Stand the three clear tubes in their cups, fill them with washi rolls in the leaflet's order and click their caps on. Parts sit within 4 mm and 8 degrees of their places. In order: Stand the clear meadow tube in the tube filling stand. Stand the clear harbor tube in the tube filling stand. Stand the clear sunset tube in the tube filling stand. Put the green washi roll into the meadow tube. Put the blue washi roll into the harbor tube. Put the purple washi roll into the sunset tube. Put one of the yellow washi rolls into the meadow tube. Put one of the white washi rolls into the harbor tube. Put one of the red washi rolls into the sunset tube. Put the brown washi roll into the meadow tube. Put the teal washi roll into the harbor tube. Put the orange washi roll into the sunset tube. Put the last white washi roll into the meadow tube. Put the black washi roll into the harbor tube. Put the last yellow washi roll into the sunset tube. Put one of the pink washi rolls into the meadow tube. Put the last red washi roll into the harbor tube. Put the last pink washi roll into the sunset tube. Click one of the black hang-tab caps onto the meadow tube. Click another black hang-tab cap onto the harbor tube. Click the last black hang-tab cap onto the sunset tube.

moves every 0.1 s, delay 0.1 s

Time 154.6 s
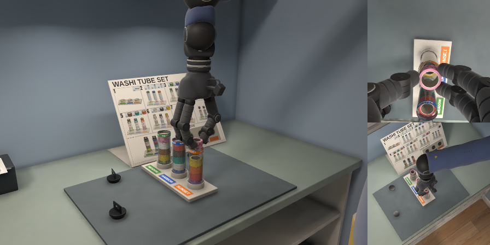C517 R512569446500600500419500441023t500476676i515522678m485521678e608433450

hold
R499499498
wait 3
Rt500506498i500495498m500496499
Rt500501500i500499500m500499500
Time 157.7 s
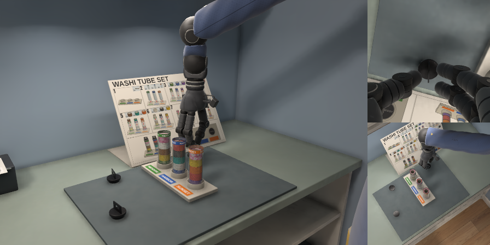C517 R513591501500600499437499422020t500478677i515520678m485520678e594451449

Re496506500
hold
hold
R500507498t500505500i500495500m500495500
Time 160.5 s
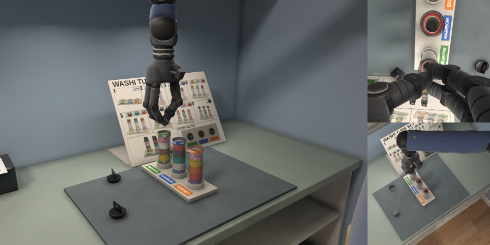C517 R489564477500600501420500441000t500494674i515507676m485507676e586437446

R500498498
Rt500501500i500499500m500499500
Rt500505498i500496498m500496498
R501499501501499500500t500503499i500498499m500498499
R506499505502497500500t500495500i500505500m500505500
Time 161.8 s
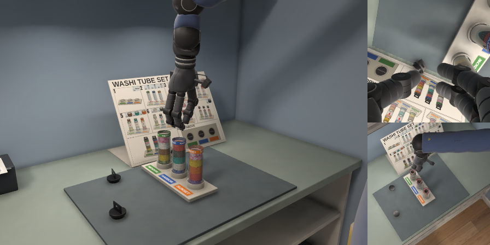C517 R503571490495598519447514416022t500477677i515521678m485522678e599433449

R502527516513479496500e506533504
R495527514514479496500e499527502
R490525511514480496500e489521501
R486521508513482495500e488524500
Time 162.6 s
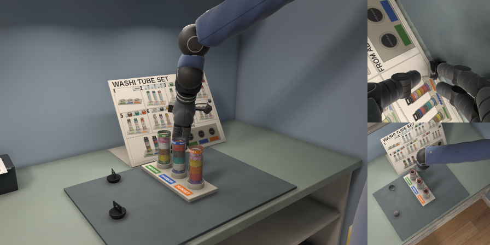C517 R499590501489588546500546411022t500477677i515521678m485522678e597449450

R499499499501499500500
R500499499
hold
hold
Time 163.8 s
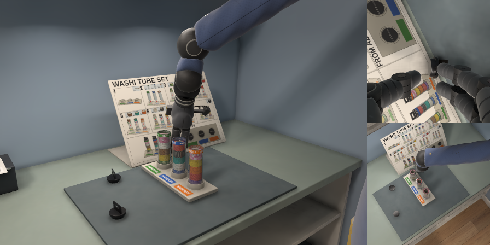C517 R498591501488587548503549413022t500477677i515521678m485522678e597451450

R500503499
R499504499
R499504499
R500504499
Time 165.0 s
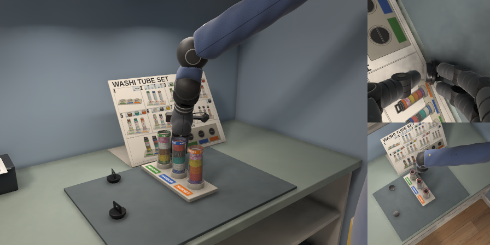C517 R498597503488587548503549413022t500477677i515521678m485522678e595456450

hold
hold
hold
hold
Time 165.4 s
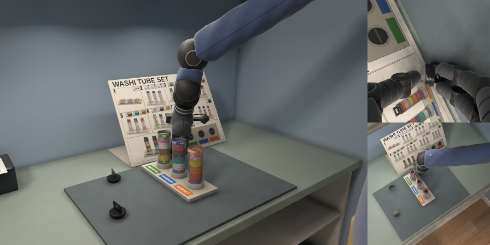C517 R498598503488587548503549413022t500477677i515521678m485522678e597458450

hold
hold
hold
R500499498
hold
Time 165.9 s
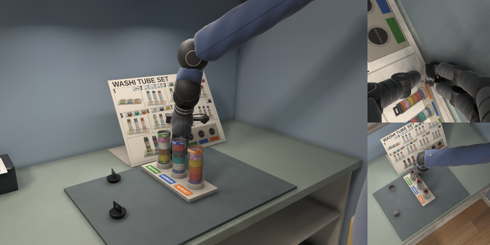C517 R498598503488587548503549413022t500477677i515521678m485522678e597458450

hold
R500498499t500501500
Rt500505500i500496500m500496500
hold
Rt500505500i500495500m500496500
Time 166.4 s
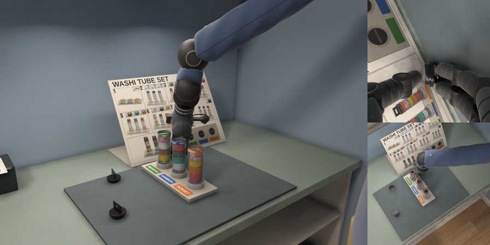C517 R498598503488587548503549413018t500480677i515520678m485520678e597458450

Rt500505500i500495500m500495500
Rt500505500i500495500
Rt500501500i500495500m500499500
Rt500504498i500498499m500498499
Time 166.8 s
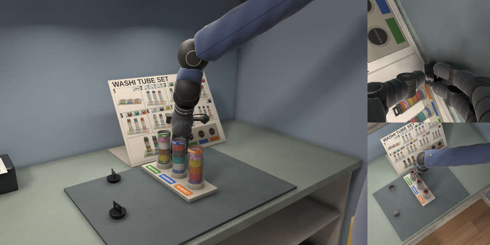C517 R498598503488587548503549413010t500484677i515515679m485517678e597458450

Rt500509495i500495497m500494497
Rt500514494i500491496m500490496
Ri500490496m500490496
hold
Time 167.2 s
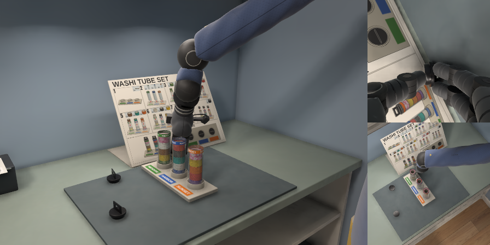C517 R498598503488587548503549413008t500485676i515515678m485516678e597458450

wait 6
R500495498
R501491498
R503488498498501502500
R506487498496503504500
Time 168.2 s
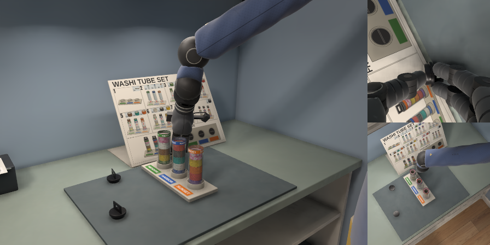C517 R499595503487587547502548412007t500486676i515515678m485516678e599456450

R508487498494505507500
R510489497491506509500
R511491496488508512500
R512492496485510514500
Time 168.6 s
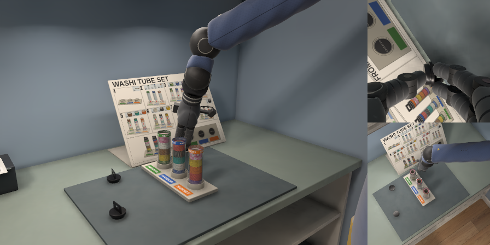C517 R503591502480591537488535407007t500486676i515515678m485516678e612456452

R513494495482512516500
R513495495479513517500e541517498
R513497495478513516500e537517496
R513498495477513515500
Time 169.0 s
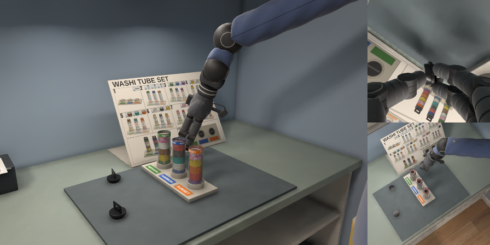C517 R508590499465592515466502406007t500486676i515515678m485516678e630461452

R513499495476513514500
R513502494476513513500
R512502495476513512500
R511503495475512511500
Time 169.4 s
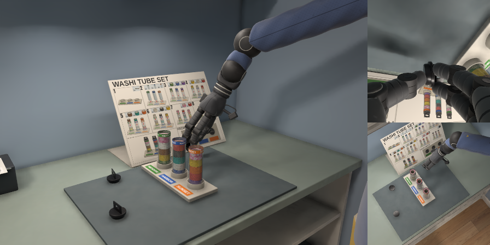C517 R513590497450586492451464421007t500486676i515515678m485516678e641471449

R510504494475511510500
R509506494475510509500
R508507494477509508500
R506507495480507506500
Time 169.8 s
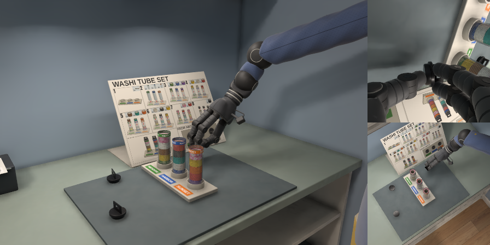C517 R517592495439574473446436445007t500486676i515515678m485516678e644480447

R505506496484505504500
R503505497488504503500
R502504497491503502500
R502504497493502502500
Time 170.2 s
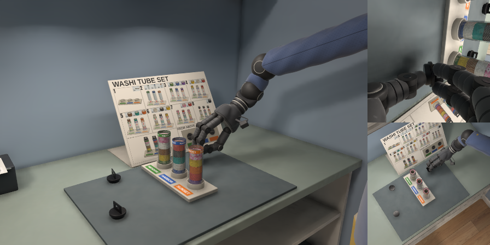C517 R519595494433563462446423466007t500486676i515515678m485516678e642489446

hold
R500500499
hold
hold
hold
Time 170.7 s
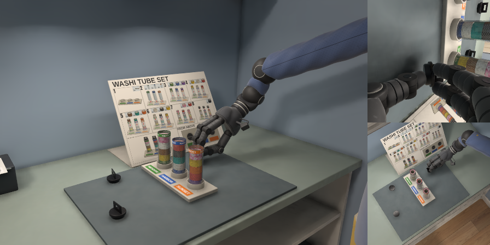C517 R519596494432561461447421469007t500486676i515515678m485516678e641490445

R500501498
R500503498
R499503498
R499502498
R500502498
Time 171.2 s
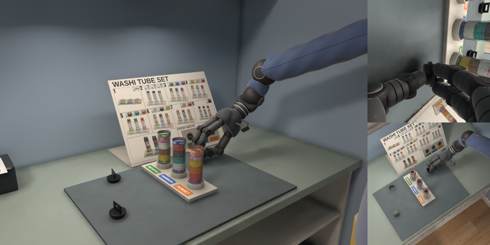C517 R519597494432561460447421469007t500486676i515515678m485516678e640491445

R500502499
R499501499
R499501498
R500502498
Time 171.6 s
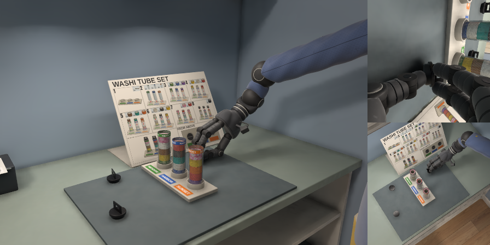C517 R519599494432561460447421469007t500486676i515515678m485516678e639492445

hold
R500498498
R499498498
hold
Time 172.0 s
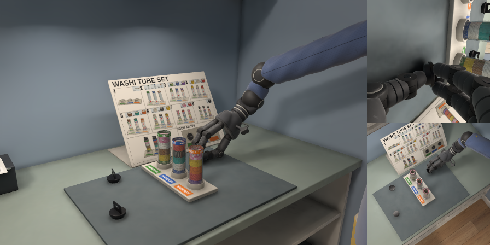C517 R519599494432561460447421469007t500486676i515515678m485516678e639492445

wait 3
R500498499t500510496
Rt500504498i500496498m500496498
R500497499t500499500i500501500m500501500
R501496499t500499500i500502500m500502500
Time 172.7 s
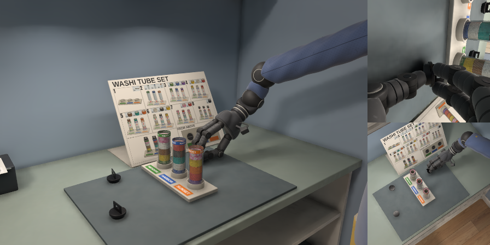C517 R519599494432561461447421469008t500485676i515515678m485516678e639492445

R503496500t500498500i500503500m500503500
R505496501t500497500i500504500m500504500
R507496502t500497500
R508496503t500496500m500501500
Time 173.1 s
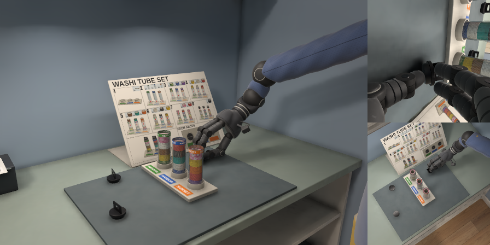C517 R520598495432562461447421469014t500482676i515518678m485519678e640491445

R510496504
R511494505t500498500i500501500
R513492506t500499500
R513492505t500499500
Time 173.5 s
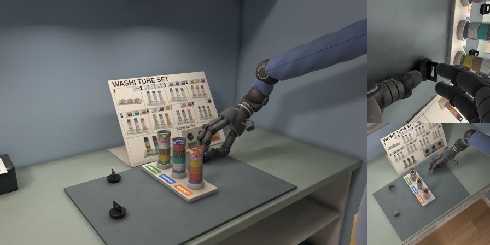C517 R525597497432561461447421469019t500478676i515520678m485521678e642490445

R508494503
R502497500
hold
hold
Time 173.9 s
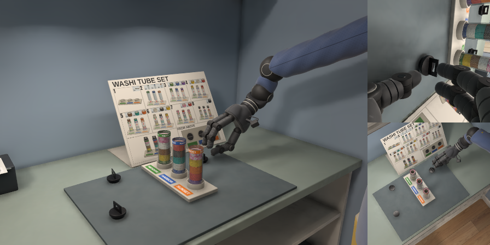C517 R528595499432561461447421469021t500478676i515521678m485521678e643488446

R499496498501500496500t500501500
R498493497503500493500
R495488495506500488500
R494486494509500483500
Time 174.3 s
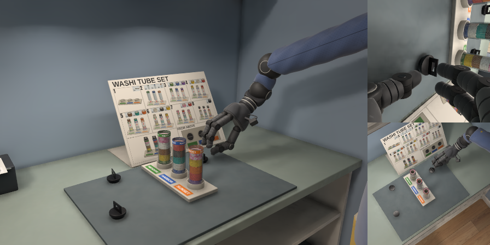C517 R528594499435565462443424467020t500478676i515521678m485521678e643486446

R491484493511500479500
R490487492512500477500t500499500
R488490491512500476500
R487494490512501475500e454471510
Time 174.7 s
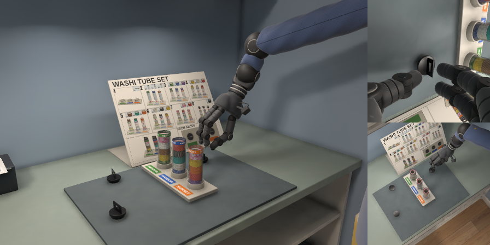C517 R525590497459588477423453456020t500478676i515521678m485520678e637471450

R487499490512501475500
R489503492512500476500
R492504493510500480500
R494502495508500485500
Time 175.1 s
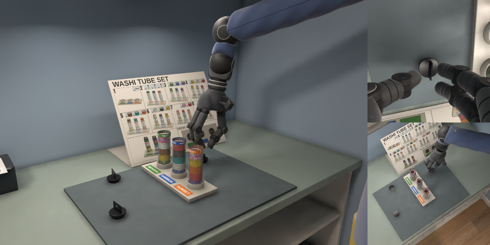C517 R522590494487599492414485452021t500478676i515521678m485520678e621463452

R497500496
R499499497502500497500
hold
R499499498
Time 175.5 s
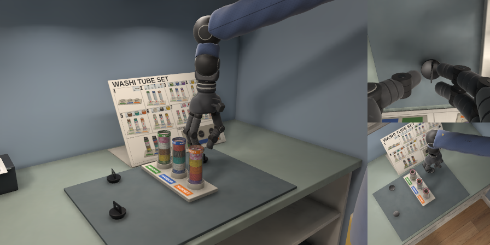C517 R521591493500600500412500452021t500478676i515521678m485520678e612461451

hold
hold
R499499498
hold
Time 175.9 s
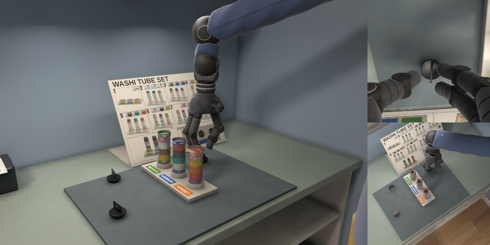C517 R520591493500600500413500452021t500478676i515521678m485520678e611462451

hold
hold
R498501498500499500500t500505500i500495500m500496500
R496505499500498500500
R497509499t500505500i500495500m500496500
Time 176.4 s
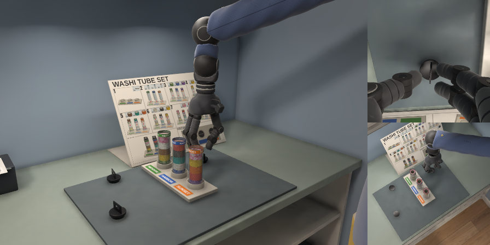C517 R520593493500600500413500450014t500481676i515518678m485518678e610462451

R499511499t500505500i500495500m500496500
R500510499t500505500i500495500m500496500
R500506499t500505500i500495500m500496500
Rt500505500i500495500m500496500
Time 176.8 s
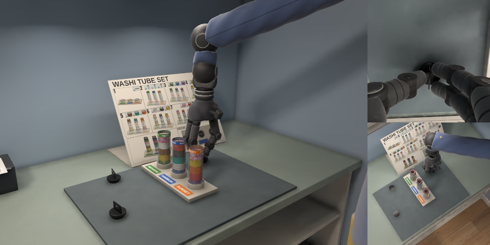C517 R520597493500600500413500450003t500487676i515512678m485513678e609465451

R499499498t500505500i500495500m500496500
Rt500499500i500499500m500496500
Rt500503498i500497498m500498499
R500499499t500509496i500494497m500495498
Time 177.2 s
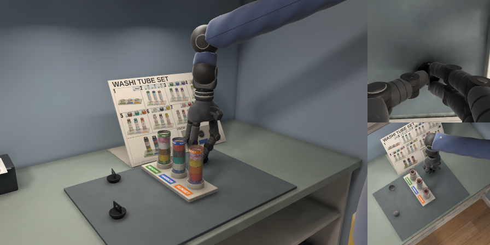C517 R519597493500600500413500450000t500488677i515510678m485511678e609465451

Rt500515493i500490495m500492496
Ri500490496m500491496
Ri500489496m500490496
Rt500513494
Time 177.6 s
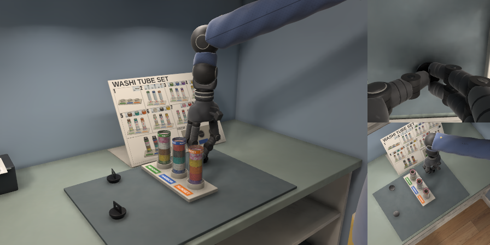C517 R520598493500600500413500450000t500490676i515509678m485511678e609465451

hold
hold
R501498499
hold
hold
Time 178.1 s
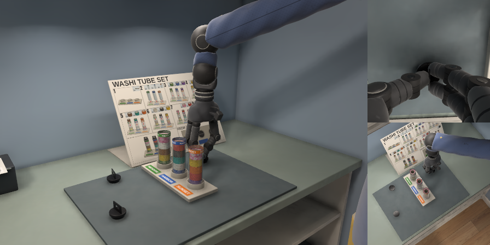C517 R520597493500600500413500450000t500490676i515509678m485511678e609465451

hold
R496489497500499500500
R492477495
R486463493500498500500e492479501
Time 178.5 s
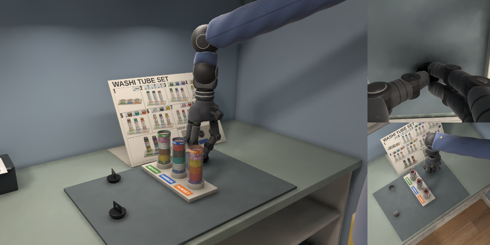C517 R519595493500600500414500449000t500490676i515509678m485511678e609463451

R483454490500498499500
R479450488500497499500
R476450487500497500500
R471454486499497500500e474462497
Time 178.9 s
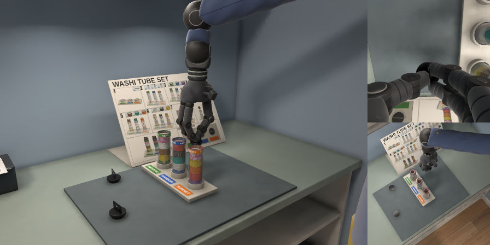C517 R511576489500600501416500446000t500491676i515509678m485511678e606451451

R467460484499497499500
R461473480500497499500
R460490479500497500500
R467502483
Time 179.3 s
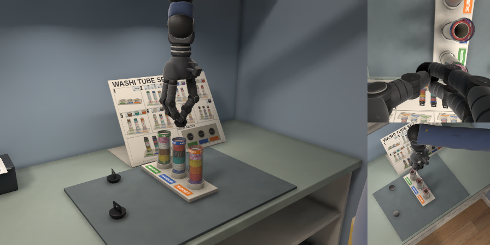C517 R496562481500600500418500443000t500491676i515509678m485511678e593442449

R478507489500498500500
R490505494
R497501496
R500498498
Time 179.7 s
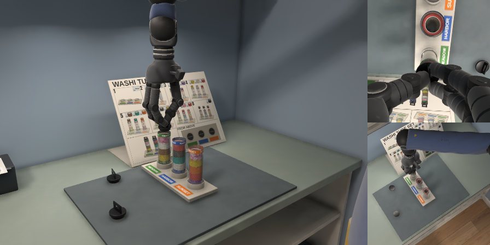C517 R489565477500600500420500441000t500491676i515509678m485511678e587444448

hold
hold
hold
R499500498500502500500
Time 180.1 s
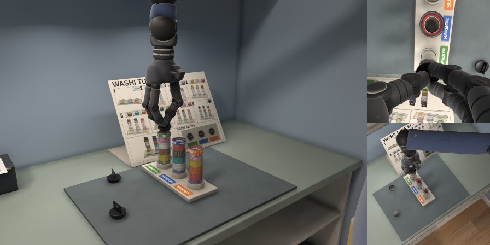C517 R489565477500600500420500441000t500491676i515509678m485511678e587444448

R498501498500505500500
R498503498500505500500
R499504498500503500500
R500505498
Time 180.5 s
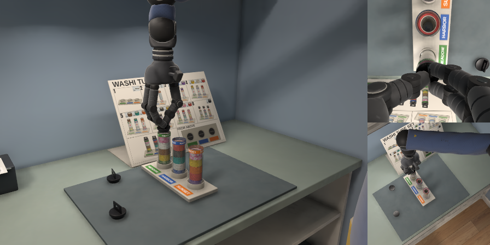C517 R488566477500600500416500445000t500491676i515509678m485511678e587445448

R500504498
R500504498e495502499
R500504499
R500505499
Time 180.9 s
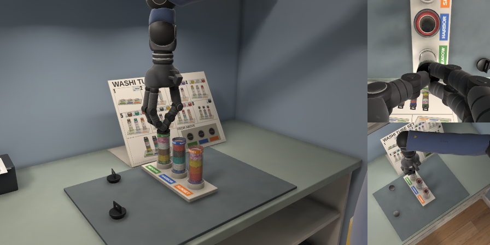C517 R488568477500600500416500446000t500491676i515509678m485511678e587446447

R500508498
R500509498t500511495i500488495m500489495
R500511498t500513494i500489495m500490496
R499499499
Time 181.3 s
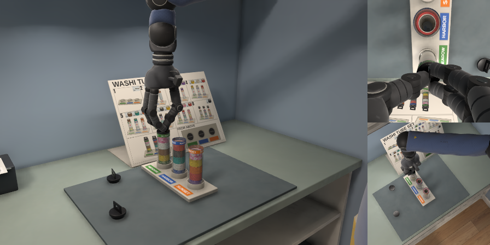C517 R488568477500600500416500446000t500491676i515509678m485510678e586446447

R500499498
hold
hold
hold
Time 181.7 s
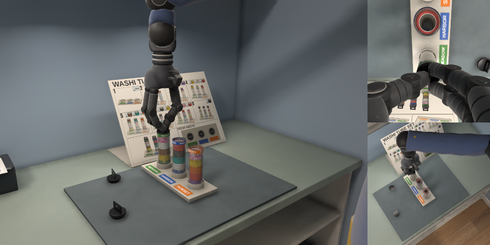C517 R488568477500600500416500446000t500490676i515509678m485510678e586446447

R500500498
Rt500511495i500491496m500492496
R500500498t500505498i500496498m500496498
R500499498t500499500i500501500m500501500
Rt500498500i500502500m500502500
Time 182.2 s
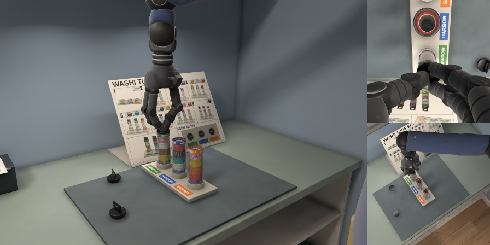C517 R488568477500600500416500446000t500490676i515510678m485511678e586446447

Rt500497500i500503500m500503500
Rt500496500i500504500m500504500
Rt500490500i500509500m500508500
Rt500489501m500506500
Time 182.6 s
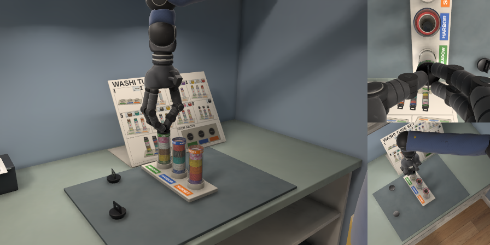C517 R488568477500600500416500446009t500484676i515515678m485516678e586446447

R500498498
R500491498t500498501
R499483498e498488499
R491478494499501502500e492479497
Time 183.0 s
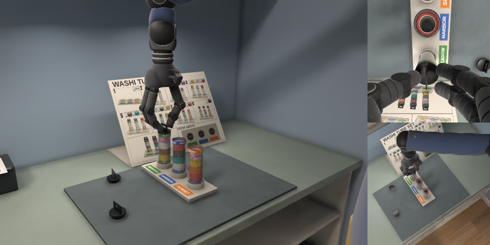C517 R488565477500600500416500446020t500477677i515520678m485520678e587443447

R479478489498501503500e487484496
R470493484498501503500e479501495
R466513482498501503500
R467528483498502503500
